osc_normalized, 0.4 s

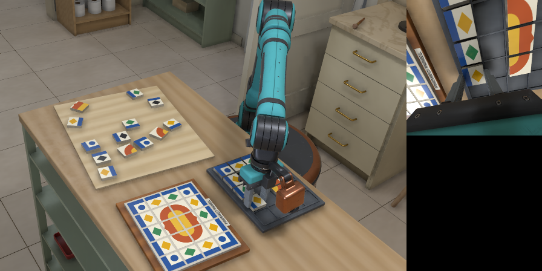R 681 463 897, 0 0 -100, -98 22 0, 44. Camera 1524 989 1824, -60 -53 -60, -71 70 9

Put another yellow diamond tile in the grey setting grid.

[-0.002, -0.003, -0.012, 0.000, 0.000, 0.000, 0.37]
